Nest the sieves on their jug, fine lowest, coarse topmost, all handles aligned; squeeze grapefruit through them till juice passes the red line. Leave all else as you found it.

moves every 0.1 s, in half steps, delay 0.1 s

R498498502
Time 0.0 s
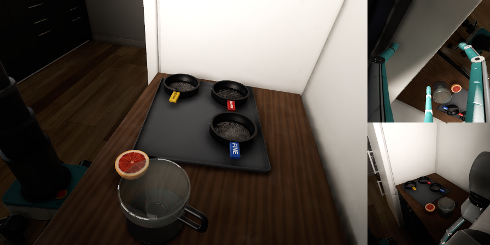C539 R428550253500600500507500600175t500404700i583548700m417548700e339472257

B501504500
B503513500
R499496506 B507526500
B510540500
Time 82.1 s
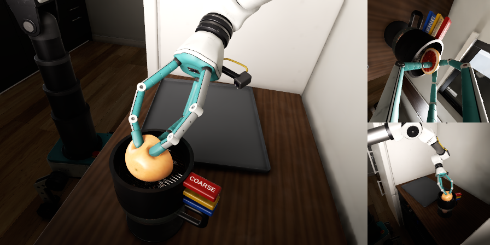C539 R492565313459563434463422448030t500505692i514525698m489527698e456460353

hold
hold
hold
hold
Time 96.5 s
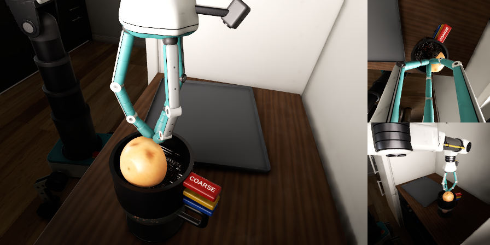C539 R492556313497600495444494417000t500495700i507504700m494504700e407464317

R494502497504500497500t500507499i495498500m506497499
R496500500i494497499m507496499
Ri493496499
Rt500510496i490495496m510494496
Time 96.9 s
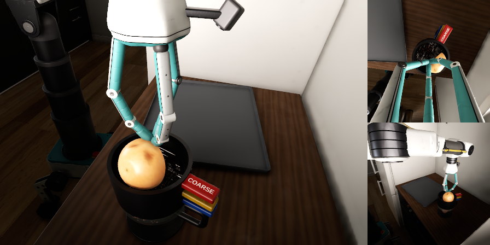C539 R492556312500600500444500417000t500495701i506503701m495503701e404466315

Rt500525489i473485486m527485485
Rt500540479i456475471m544475470
Rt500549470i446468457m554468456
Rm554468457
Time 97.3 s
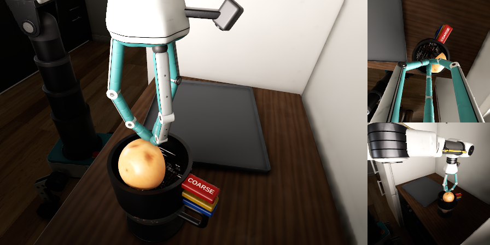C539 R492556312500600500444500417000t500497701i504503701m497503700e403467315

hold
Rt500545473m549465459
Rt500513492i480499490m501483497
Rt500505499i485504497m492489508
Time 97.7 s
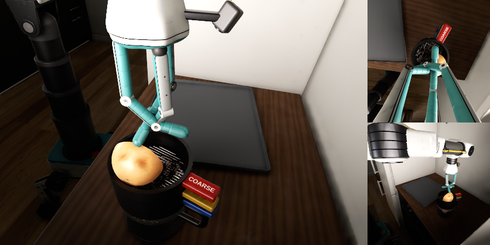C539 R492557312500600500444500417069t500533680i473472674m548488667e403467315

Rm493488505
Rt500465518i528529521m451512527
hold
hold
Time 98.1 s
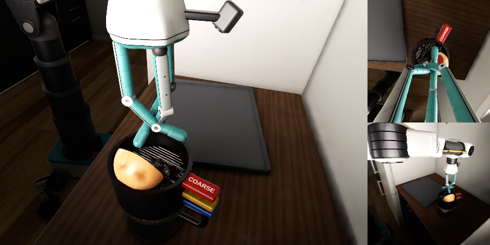C539 R492556312500600500444500417057t500528686i479474684m543491678e403467315

Rt500488504
hold
hold
hold
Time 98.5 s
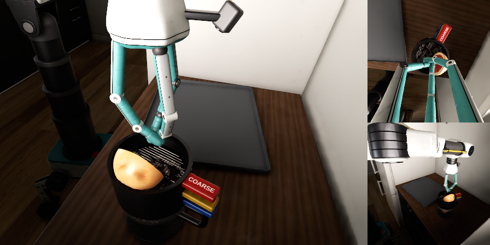C539 R492556312500600500444500417009t500505697i502487697m515502694e403466315

hold
hold
hold
hold
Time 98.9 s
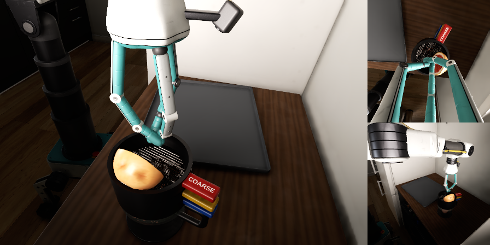C539 R492556312500600500444500417009t500505697i502487697m515502694e403466315

hold
hold
hold
hold
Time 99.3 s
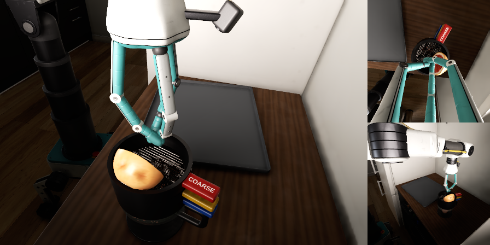C539 R492556312500600500444500417009t500505697i502487697m515502694e403466315

hold
hold
hold
hold
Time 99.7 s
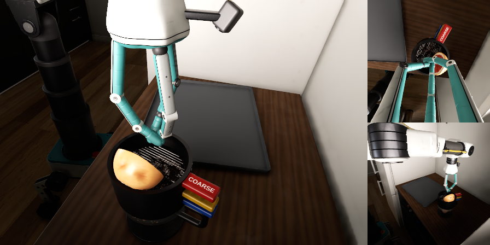C539 R492556312500600500444500417009t500505697i502487697m515502694e403466315

hold
hold
hold
hold
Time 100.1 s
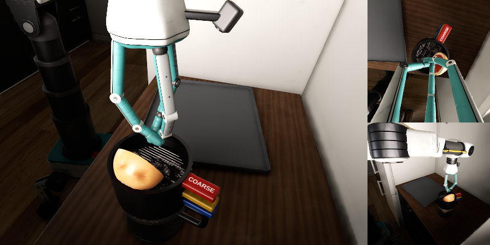C539 R492556312500600500444500417009t500505697i502487697m515502694e403466315

hold
hold
hold
hold
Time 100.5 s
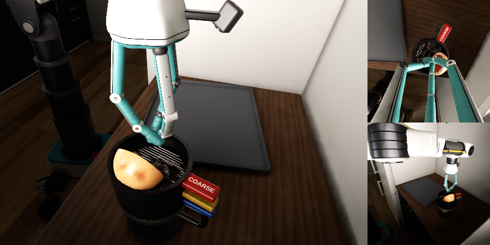C539 R492556312500600500444500417009t500505697i502487697m515502694e403466315

hold
hold
hold
hold
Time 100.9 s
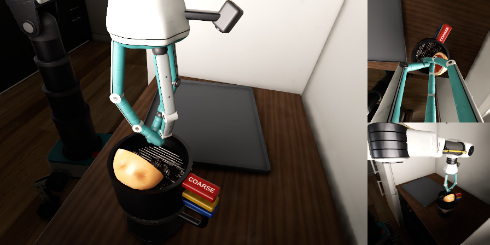C539 R492556312500600500444500417009t500505697i502487697m515502694e403466315

hold
hold
hold
hold
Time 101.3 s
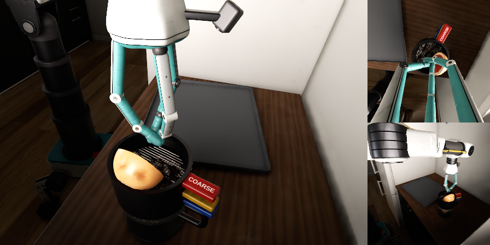C539 R492556312500600500444500417009t500505697i502487697m515502694e403466315

hold
hold
hold
hold
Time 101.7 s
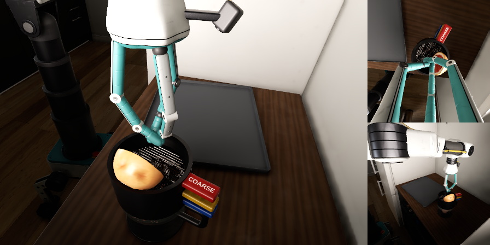C539 R492556312500600500444500417009t500505697i502487697m515502694e403466315

hold
hold
hold
hold
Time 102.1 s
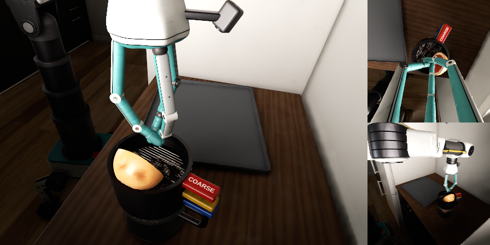C539 R492556312500600500444500417009t500505697i502487697m515502694e403466315

hold
hold
hold
hold
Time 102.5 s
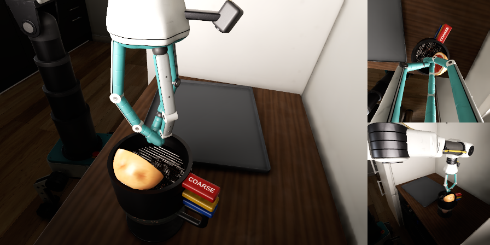C539 R492556312500600500444500417009t500505697i502487697m515502694e403466315

hold
hold
hold
hold
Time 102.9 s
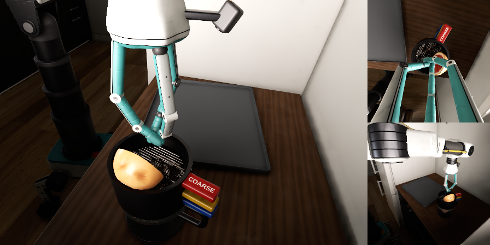C539 R492556312500600500444500417009t500505697i502487697m515502694e403466315

hold
hold
hold
hold
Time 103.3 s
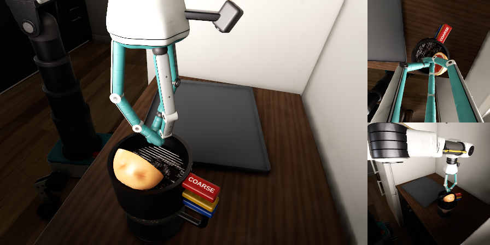C539 R492556312500600500444500417009t500505697i502487697m515502694e403466315

hold
hold
hold
hold
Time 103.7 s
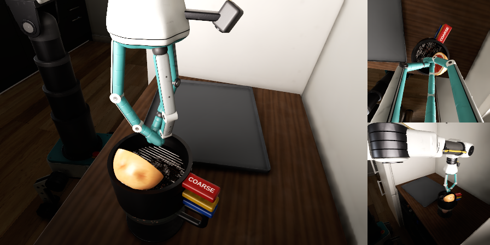C539 R492556312500600500444500417009t500505697i502487697m515502694e403466315

hold
hold
hold
hold
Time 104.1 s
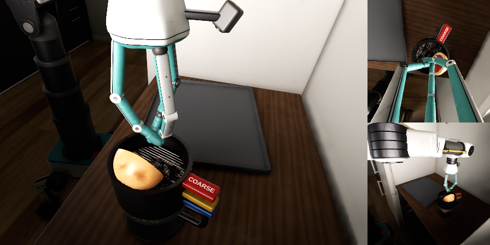C539 R492556312500600500444500417009t500505697i502487697m515502694e403466315

hold
hold
hold
hold
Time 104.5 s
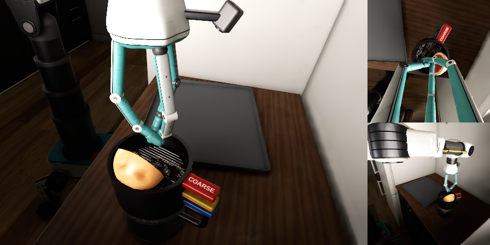C539 R492556312500600500444500417009t500505697i502487697m515502694e403466315

hold
hold
hold
hold
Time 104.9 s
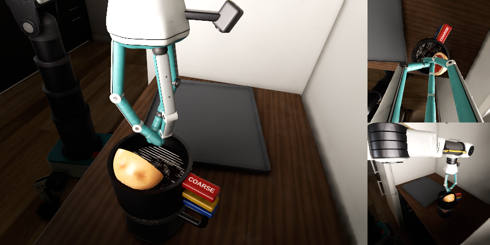C539 R492556312500600500444500417009t500505697i502487697m515502694e403466315

hold
hold
hold
hold
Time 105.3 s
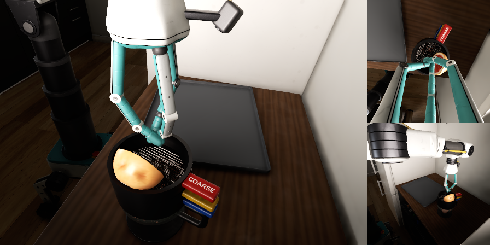C539 R492556312500600500444500417009t500505697i502487697m515502694e403466315

hold
hold
hold
hold
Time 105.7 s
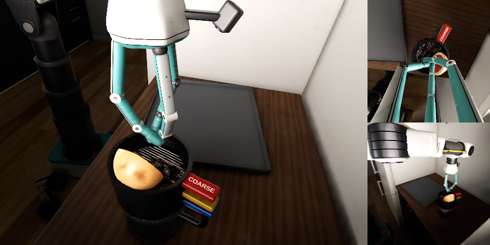C539 R492556312500600500444500417009t500505697i502487697m515502694e403466315

hold
hold
hold
hold
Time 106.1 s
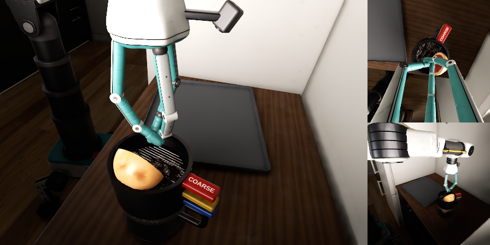C539 R492556312500600500444500417009t500505697i502487697m515502694e403466315

hold
hold
hold
hold
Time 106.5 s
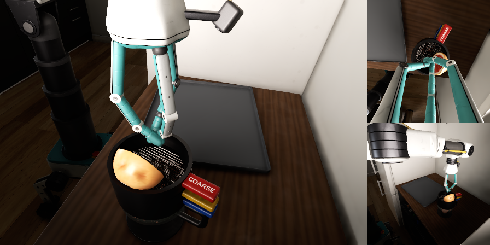C539 R492556312500600500444500417009t500505697i502487697m515502694e403466315

hold
hold
hold
hold
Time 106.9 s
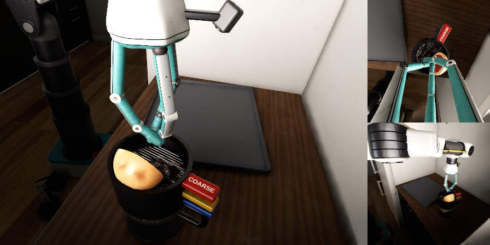C539 R492556312500600500444500417009t500505697i502487697m515502694e403466315

hold
hold
hold
hold
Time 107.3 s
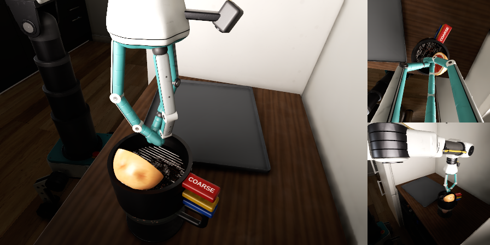C539 R492556312500600500444500417009t500505697i502487697m515502694e403466315

hold
hold
hold
hold
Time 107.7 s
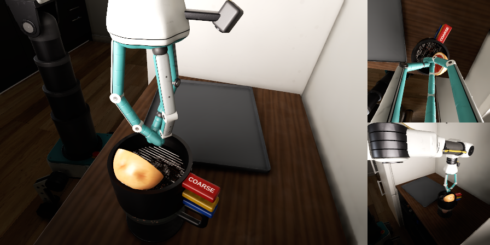C539 R492556312500600500444500417009t500505697i502487697m515502694e403466315

hold
hold
hold
hold
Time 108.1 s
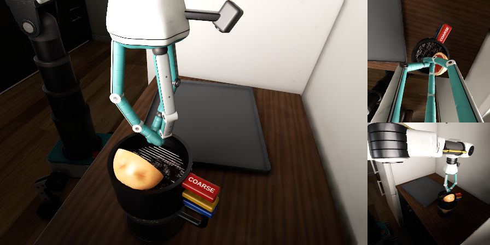C539 R492556312500600500444500417009t500505697i502487697m515502694e403466315

hold
hold
hold
hold
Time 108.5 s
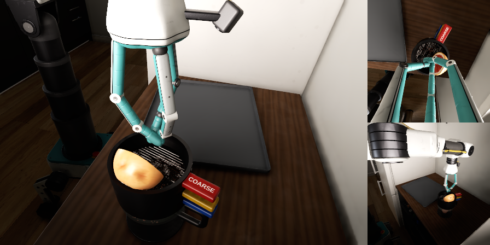C539 R492556312500600500444500417009t500505697i502487697m515502694e403466315

hold
hold
hold
hold
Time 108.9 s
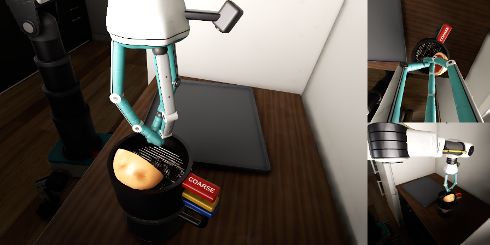C539 R492556312500600500444500417009t500505697i502487697m515502694e403466315

hold
hold
hold
hold
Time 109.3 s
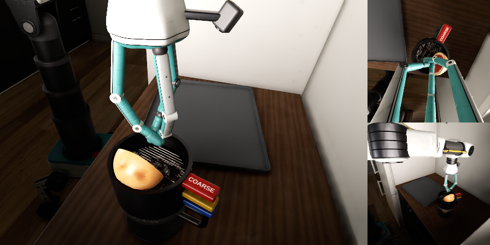C539 R492556312500600500444500417009t500505697i502487697m515502694e403466315

hold
hold
hold
hold
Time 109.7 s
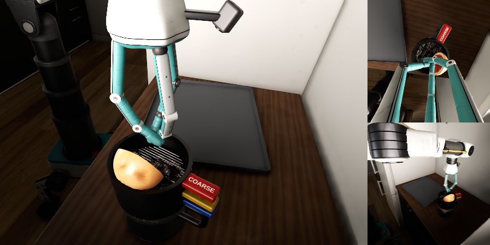C539 R492556312500600500444500417009t500505697i502487697m515502694e403466315

hold
hold
hold
hold
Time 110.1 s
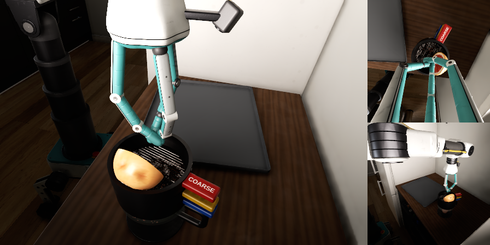C539 R492556312500600500444500417009t500505697i502487697m515502694e403466315

hold
hold
hold
hold
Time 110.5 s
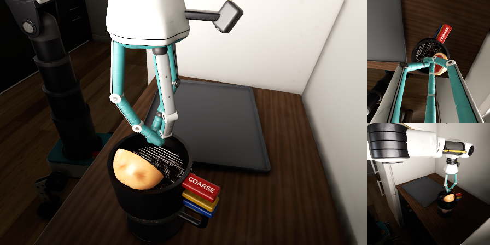C539 R492556312500600500444500417009t500505697i502487697m515502694e403466315

hold
hold
hold
hold
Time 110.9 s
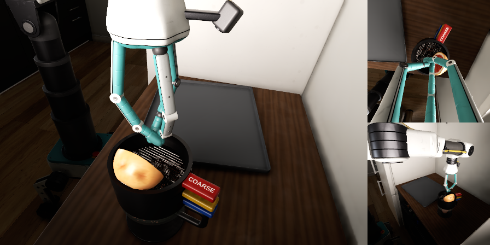C539 R492556312500600500444500417009t500505697i502487697m515502694e403466315

hold
hold
hold
hold
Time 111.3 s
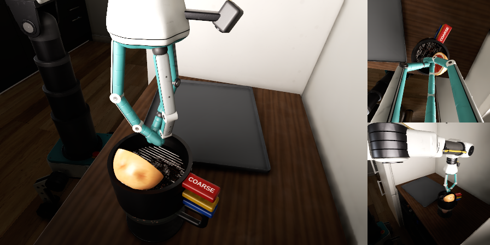C539 R492556312500600500444500417009t500505697i502487697m515502694e403466315

hold
hold
hold
hold
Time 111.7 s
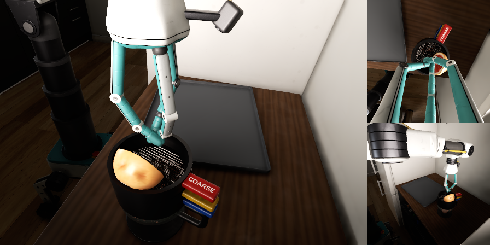C539 R492556312500600500444500417009t500505697i502487697m515502694e403466315

hold
hold
hold
hold
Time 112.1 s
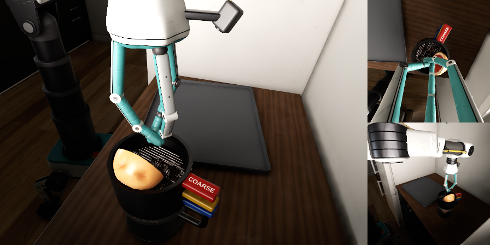C539 R492556312500600500444500417009t500505697i502487697m515502694e403466315

hold
hold
hold
hold
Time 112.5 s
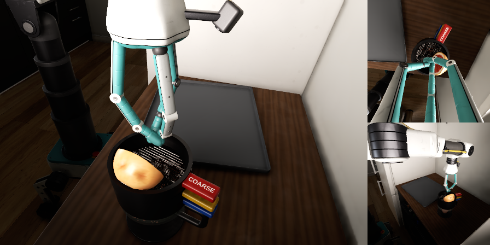C539 R492556312500600500444500417009t500505697i502487697m515502694e403466315

hold
hold
hold
hold
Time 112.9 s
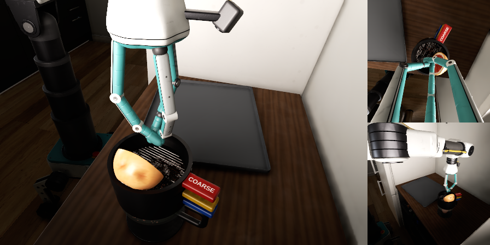C539 R492556312500600500444500417009t500505697i502487697m515502694e403466315

hold
hold
hold
hold
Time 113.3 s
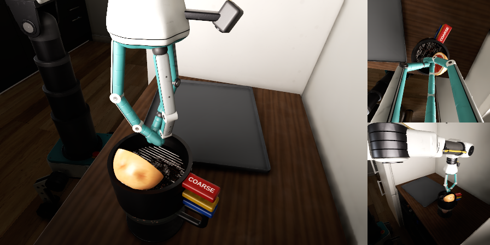C539 R492556312500600500444500417009t500505697i502487697m515502694e403466315

hold
hold
hold
hold
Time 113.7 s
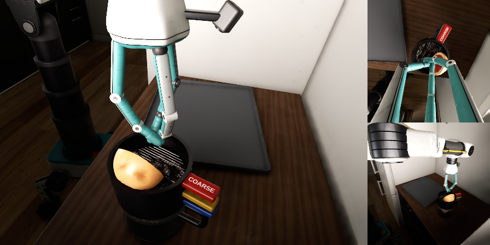C539 R492556312500600500444500417009t500505697i502487697m515502694e403466315

hold
hold
hold
hold
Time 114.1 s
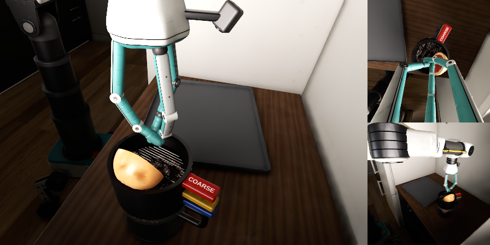C539 R492556312500600500444500417009t500505697i502487697m515502694e403466315

hold
hold
hold
hold
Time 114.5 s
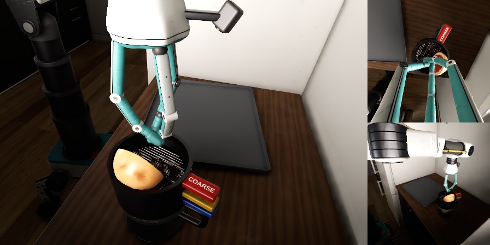C539 R492556312500600500444500417009t500505697i502487697m515502694e403466315

hold
hold
hold
hold
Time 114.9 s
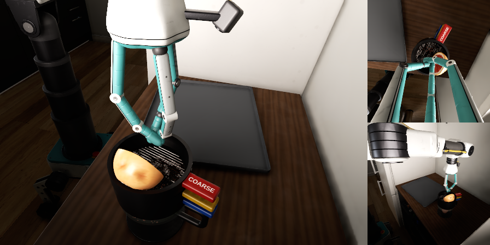C539 R492556312500600500444500417009t500505697i502487697m515502694e403466315

hold
hold
hold
hold
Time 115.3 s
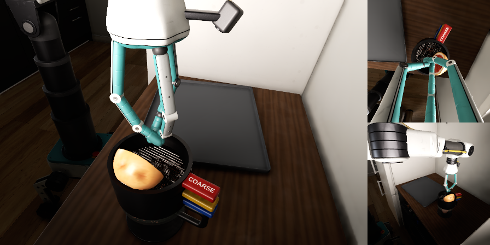C539 R492556312500600500444500417009t500505697i502487697m515502694e403466315

R498488504t500490503i504513503m481501506
R498480502t500478504i514518504m471507507
R496470500t500468503i526526503m458514506
R493466495498500502500t500468502i528529502m457515505
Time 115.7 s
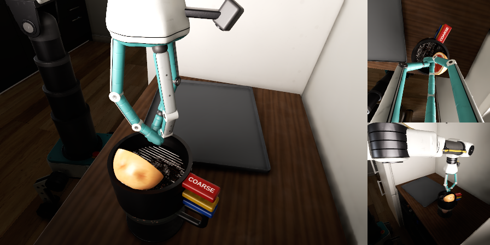C539 R492556312500600500444500417005t500501698i506488697m511504695e403466315

R485472488498498504500t500479499i517515499m478510500
R482480482496498503500
R479488475496496503500i501503500
R479494473494496503500
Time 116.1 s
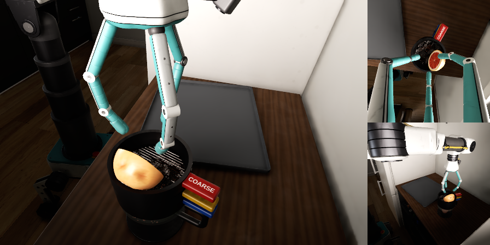C539 R490551310499600499445498417060t500464699i532518699m468518700e402465315

R477496471494496503500
R479496473494496503500
R479498475
R482498480496496503500
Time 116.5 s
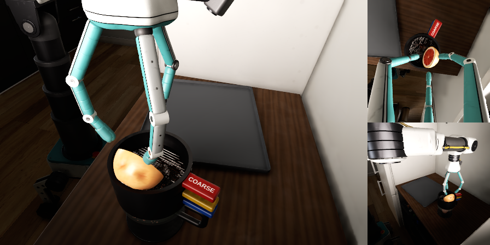C539 R488551306497600496446495416062t500463699i532519699m468519700e400466315

R488498486
hold
R496496500
hold
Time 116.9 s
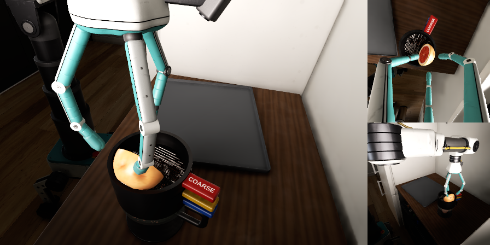C539 R485551302496600494448492415062t500463699i532519699m468519700e400466315

hold
hold
hold
hold
